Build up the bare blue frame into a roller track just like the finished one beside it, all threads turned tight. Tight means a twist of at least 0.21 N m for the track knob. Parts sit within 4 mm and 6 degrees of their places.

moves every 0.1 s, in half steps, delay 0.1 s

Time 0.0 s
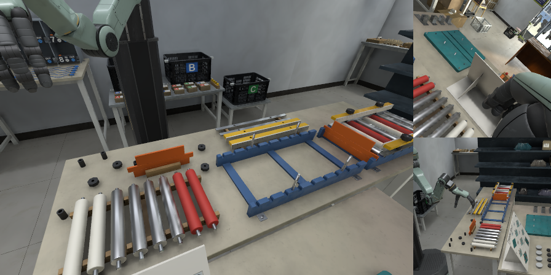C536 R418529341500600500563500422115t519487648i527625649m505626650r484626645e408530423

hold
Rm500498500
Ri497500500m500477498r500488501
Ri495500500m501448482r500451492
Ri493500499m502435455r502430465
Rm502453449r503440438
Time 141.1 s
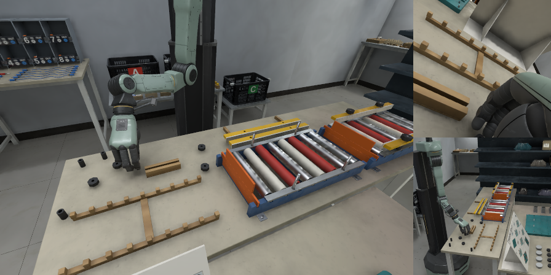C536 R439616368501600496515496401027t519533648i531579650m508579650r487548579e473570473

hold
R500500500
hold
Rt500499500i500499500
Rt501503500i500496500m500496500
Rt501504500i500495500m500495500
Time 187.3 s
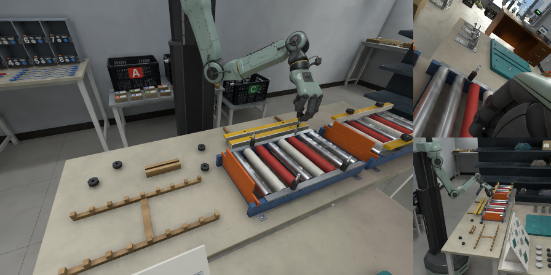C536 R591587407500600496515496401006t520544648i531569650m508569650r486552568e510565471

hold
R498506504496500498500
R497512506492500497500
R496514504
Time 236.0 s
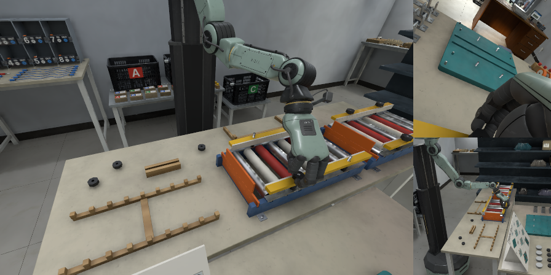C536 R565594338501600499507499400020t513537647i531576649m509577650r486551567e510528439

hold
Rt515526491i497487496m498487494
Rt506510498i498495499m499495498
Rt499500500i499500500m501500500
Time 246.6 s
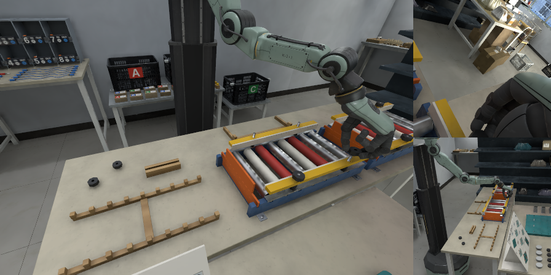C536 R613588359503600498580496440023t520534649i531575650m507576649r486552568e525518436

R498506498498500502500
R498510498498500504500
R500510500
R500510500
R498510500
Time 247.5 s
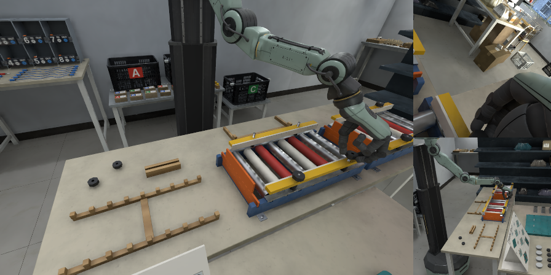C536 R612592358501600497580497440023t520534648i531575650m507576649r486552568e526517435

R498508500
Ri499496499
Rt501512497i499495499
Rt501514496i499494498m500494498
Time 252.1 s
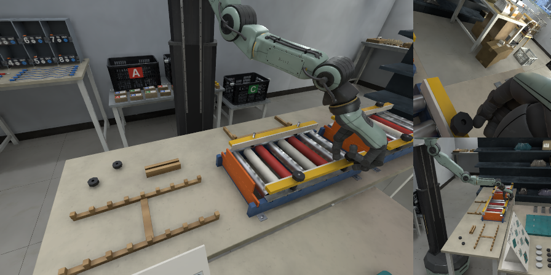C536 R607593352500600500580500440032t520530649i530582650m508580649r486548580e526514430

R536500502i500501500
R527498526
R526498542
R535500547t508504500
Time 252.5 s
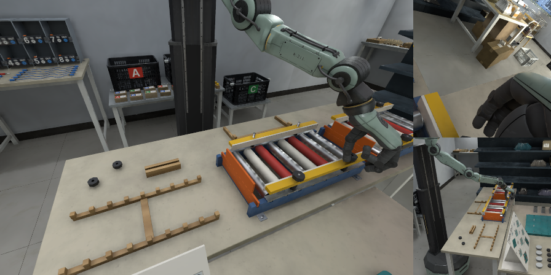C536 R614593353499600500580501440037t512526649i530582650m508582650r486548580e532507427

R529500547t512508500
R504500542t512514499
R478502538t505509499
R463500532t499501500
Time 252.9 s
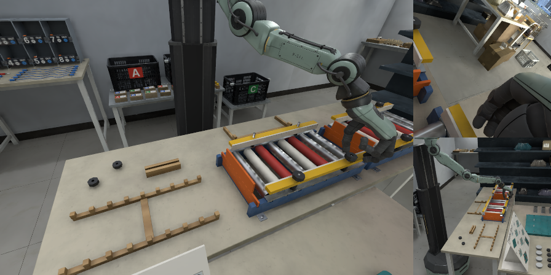C536 R619593363499600500580500440034t521530649i530582650m508582650r486548580e531514434

R458498504t497498500
R459500468
R454502440
R445504433m498488497
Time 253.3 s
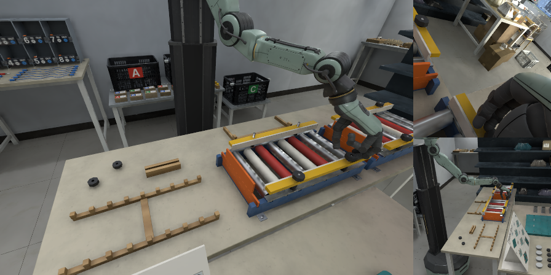C536 R612592364501600500581499441038t520531648i530582650m510593652r486548580e525520438

R463504449m499488497
R497504472i498491499m500497499
R530498483i499494499m501501500
R545500488i500499500
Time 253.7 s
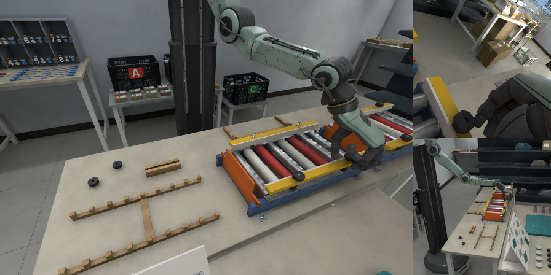C536 R606593353500600501580500440032t520530648i530583650m508580649r486548580e525515431

R543502492
R533500511
R525496532
R528498543t505504500
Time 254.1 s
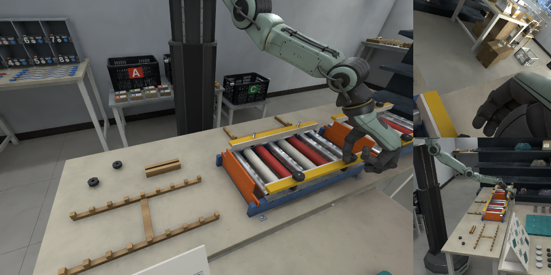C536 R614593352499600500580501440037t515526649i530582650m509582649r486548580e533506426

R535498549t510506500
R521498546t513511500
R494500541t510514499
R469504535t502504500
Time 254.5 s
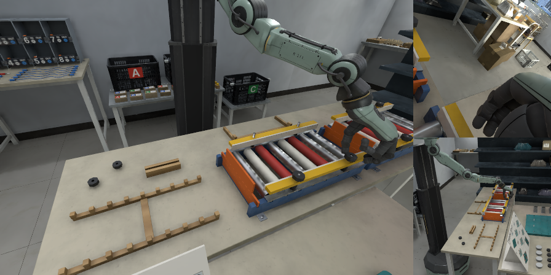C536 R619593361500600500580500440035t520528649i530582650m509582649r486548580e532512433

R460500524t498499500
R457498490t496497500
R459500456
R451504434m498493499
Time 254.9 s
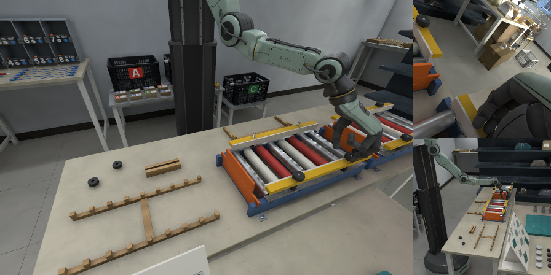C536 R612593366501600500580499441035t521531649i530582650m510589651r486548580e525521439

R450504439m497487497
R474504458m498490498
R510502477i499491499m499499500
R537498486i500497499
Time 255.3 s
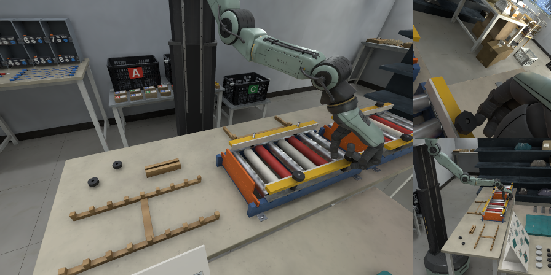C536 R605593354500600500580500440033t519530648i531584650m508580649r486548580e524517432

R545500488i500499500m501503501
R540502498i500501500
R530498519
R526498536i500501500
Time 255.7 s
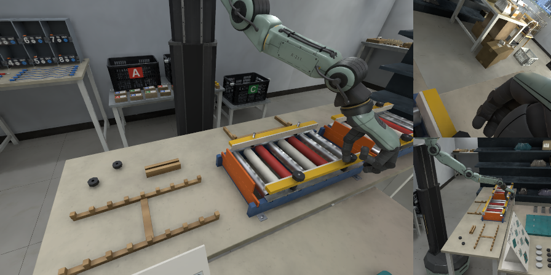C536 R613593352499600500580501440034t518528649i531581650m508582650r486548580e532506426

R531500545t507504500
R533500549t512506501
R515500547t515512500
R488500539t510513499
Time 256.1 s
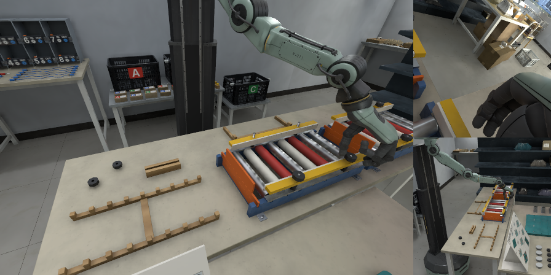C536 R618593359500600500580500440042t516522649i531582650m508582650r486548580e533510431

R465502532t501503499
R457498516t497499500
R458498482t496497500
R459502450t497498500m499498499
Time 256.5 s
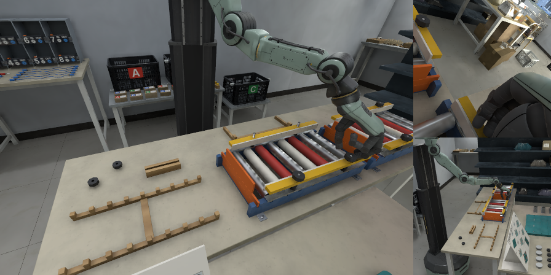C536 R613593366500600500580500440032t522532648i531582650m509585651r486548580e525521440

R449504435m498491497
R454504442m498487496
R480504462i498492499
R516500480i499491499m500499500
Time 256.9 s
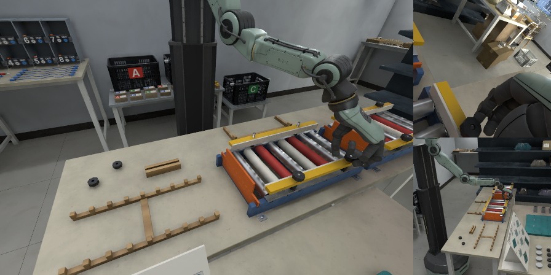C536 R606593355500600500580500441036t520530648i532589651m508582649r486548580e523518433

R541498488i500498500m500502501
R547502487
R538502500
R526498524i500501500
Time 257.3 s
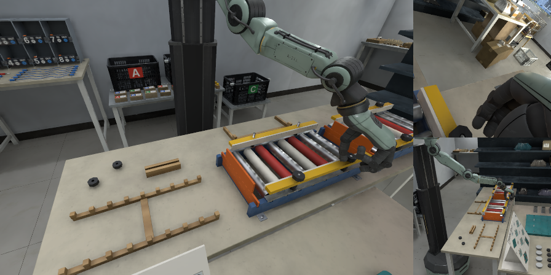C536 R612593351500600500580501440032t519530648i531581650m508582649r486548580e531507426

R526498540
R533500547t508503501
R529498549t513507501
R508500543t515513500
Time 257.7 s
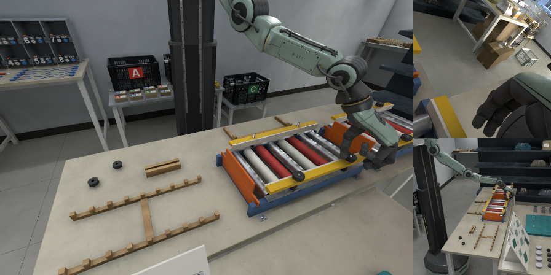C536 R616593357499600500580501440044t509519649i531582650m508582650r486548580e533508429

R484502538t508511499
R465502532t500502499
R457498510t496498500
R457498474
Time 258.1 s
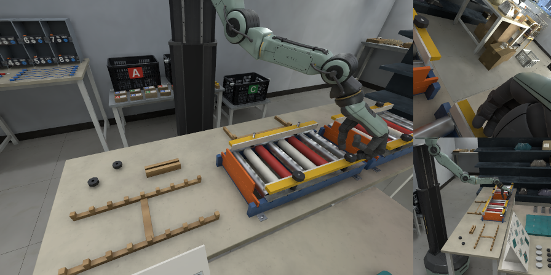C536 R615593366500600500580500440030t524533649i531582650m508582650r486548580e527519439

R456502444
R447504433m498489498
R449504449m498487497
R465504475i498491499m499495499
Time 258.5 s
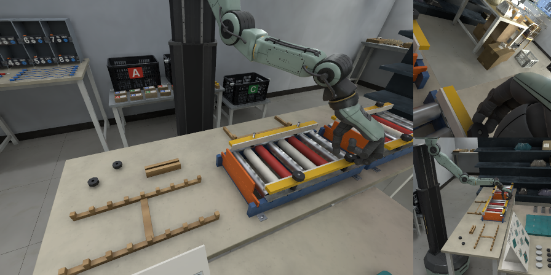C536 R608593358500600500581500441039t520530649i533590651m508585650r486548580e523519435

Ri498491499m500501500
R505498506i499497500
Ri500501500
hold
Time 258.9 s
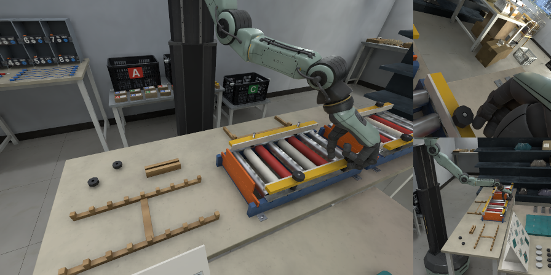C536 R603593355500600500580500440032t520530649i530581650m508582650r486548580e522518433

hold
R516500494i501503500
R533498487
R541498484
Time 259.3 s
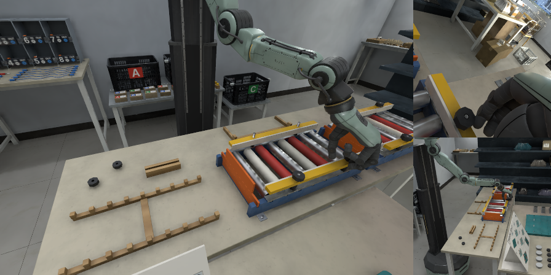C536 R605593354500600500580500440033t520530649i530582650m508582650r486548580e523517432

R539502484
R533500493i500499500
R528498517
R528498537
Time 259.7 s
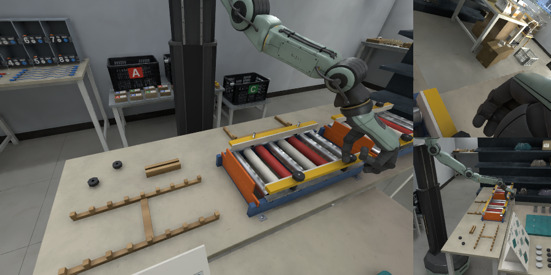C536 R613594351499600500580501440036t518528649i531583650m508583650r486548580e532506425

R533498545t506504500
R533500547t512506500
R514500543t514513499
R488500537t509513498
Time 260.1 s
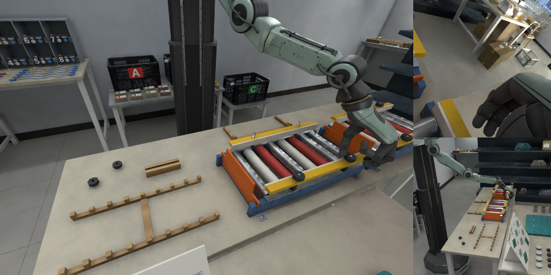C536 R618593359500600500580501440042t516521649i531582650m508583650r486548580e533509431

R467502535t501503500
R462498522t497499500
R460498486t496497501
R459502452
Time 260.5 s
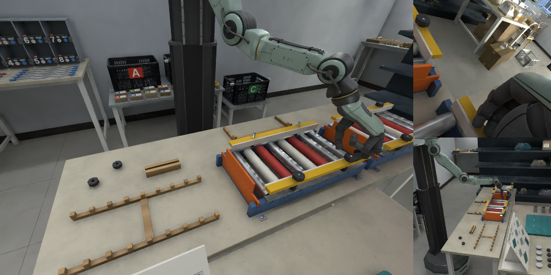C536 R614593367500600500580500440032t522532648i531582650m508584650r486548580e526520440

R449504435m498492498
R450504441m498487497
R476502456m499490497
R510500475i497490499m500499500
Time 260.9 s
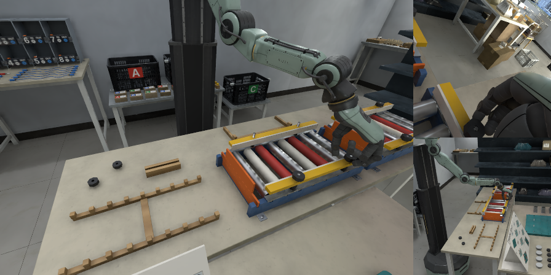C536 R607593356500600500581500441038t520530649i533591651m508583650r486548580e523518434

R535498485m500502501
R545500488i500499500
R540502498i500501500
R530500521m500501500
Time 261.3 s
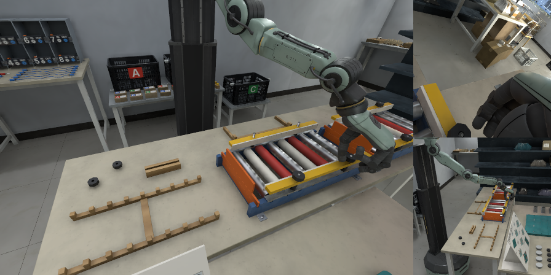C536 R611593351500600500580501440033t520530649i530581650m508582650r486548580e530508426

R526498540i500501500
R533498547t507503500
R531500551t514502501
R513500555t518504501
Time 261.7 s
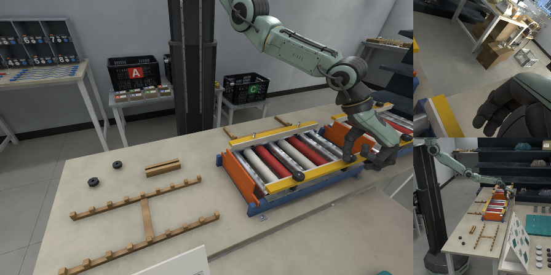C536 R616593355500600500580500440035t502528647i530582650m508583650r486548580e533508429

R496498559t525507502
R485498556t525511500
R468500523t507502500
R455502476t498498500
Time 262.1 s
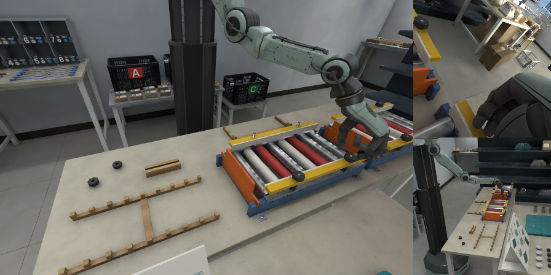C536 R616593367500600500581500441032t522532648i530582650m508583650r486548580e528518438

R452502440t495497501
R445502427
R452504436t498499500m497489497
R490502465i497493499m499491498
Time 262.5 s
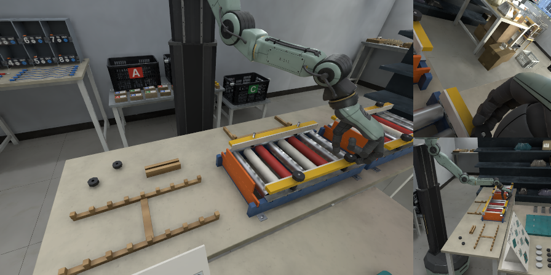C536 R609593360500600500581500442039t521530649i533589651m509588651r486548580e524519435

R528500497i498489499m500498500
R540498518i500497499m500501500
R531502527
R514502517i500501500m500501500
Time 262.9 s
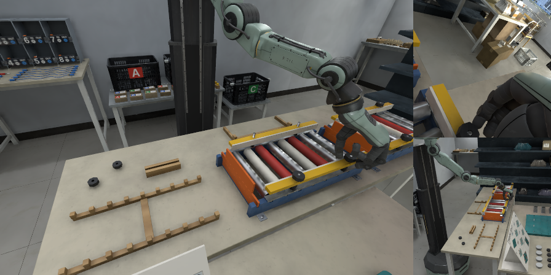C536 R610593356500600500580500440032t520530648i531581650m508581650r486548580e528514431

R502500504
hold
R498498498
R498500500
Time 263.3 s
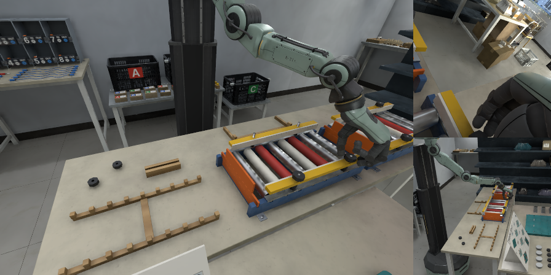C536 R612594358500600500580500440033t520530648i531582650m508582650r486548580e528514433

hold
R500500500
Rt500502500i500498500m500498500
Rt500504500i500496500m500496500
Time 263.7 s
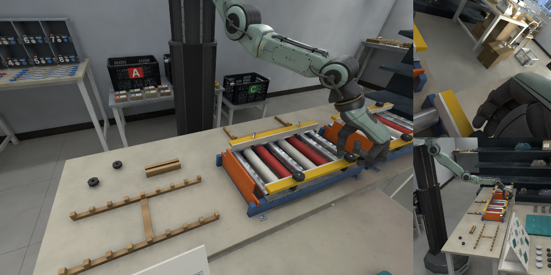C536 R613594358500600500580500440033t520530648i531582650m508582650r486548580e528515433

Ri500496500m500496500
Rt499504500i500495500m500496500
Rt499499500i500495500m500496500
Ri500495500m500496500
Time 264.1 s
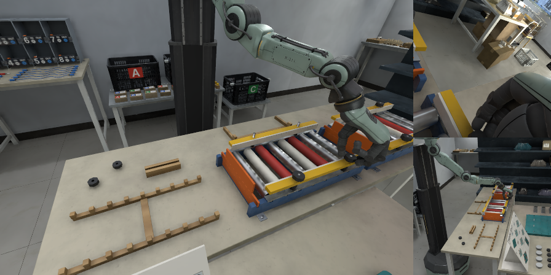C536 R612594358500600500580500440027t520532649i531578650m508578650r486548580e528515433

Ri500501500m500499500
Rt501513497i499495498m500496498r500500499
Rt503526493i498489496m499491496r500500497
Rt504533489i498484495m499487494r500500496
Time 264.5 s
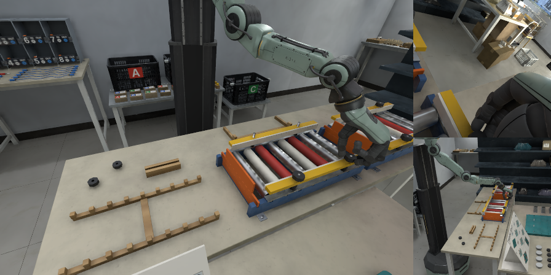C536 R612594358500600500580500440023t519533648i531576650m508575649r486548579e528514433

R500498500500506500500t503525492i498487496m499490496
R502498498500518500500m500489496r500500497
R502498498500528500500t504527491i497485495m500488495r500500497
R500498498500532500500t505531489i497484495m500486494r500500497
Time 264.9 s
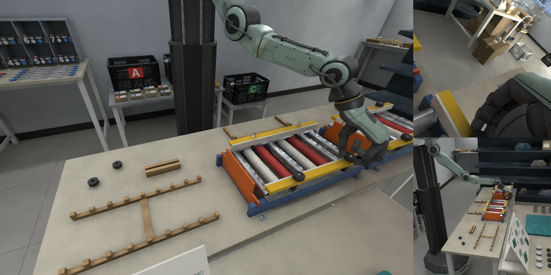C536 R612594358500600500575501433021t518535648i531575650m508575649r486548575e528515434

R500498498500534500500t507535487i497483494m499485493r500501497
R500498498498534500500t509535487m499484493r500501497
R498498498498534500500r500501497
R498498498500534500500t513535487r500501497
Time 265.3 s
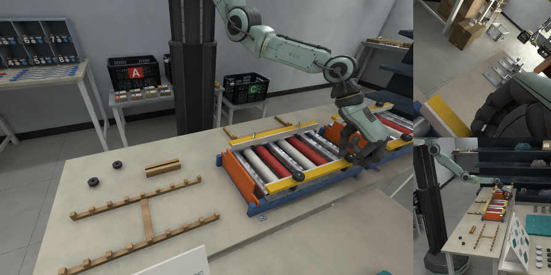C536 R613594359500600500556500417020t513535648i531573649m508575649r486549571e530516437

R498498498500530500500
R498498498500522500500t516535486r500501498
R498498498500516502500
R498498498500512502500
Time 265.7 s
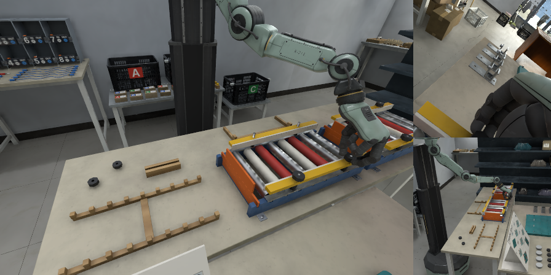C536 R613594358500600500540500408020t512535648i531573649m508576649r486550568e532515438

R498498498500512500500t517535486m499483492r500501500
R498498498500514500500
R498498498500518500500t519535486r500501500
R498498498500524500500
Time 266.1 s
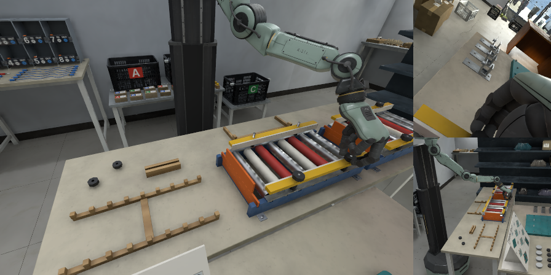C536 R613594358500600500532500405020t512535647i531573649m509576649r486551568e534514439

R498498498500528502500
R498498498500524502500t520536486m498482492
R500500500500500500500
Rt521536485i497485494
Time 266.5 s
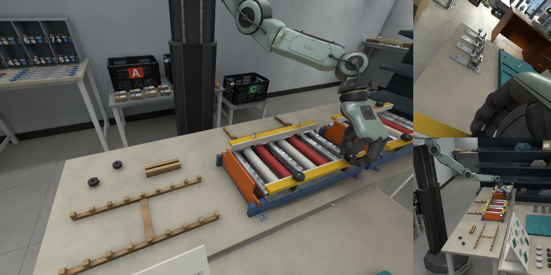C536 R613594358500600500518500402020t512535648i531573649m509576649r486552568e538511438

hold
Rt521536486i497484494
hold
R500500500500500500500
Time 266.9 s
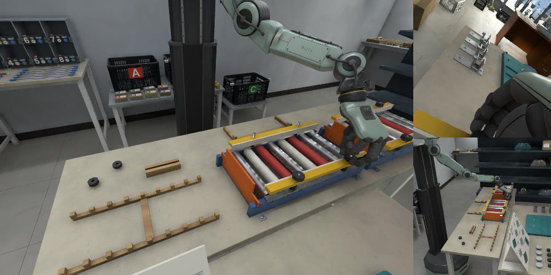C536 R612594358500600500522500402020t514535648i531573649m509576649r486552568e537512438

Rt522536485
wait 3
Rt513521494i497490497m499490496
Rt501502500i500499500m500499500
Rt500499500i500501500m500501500
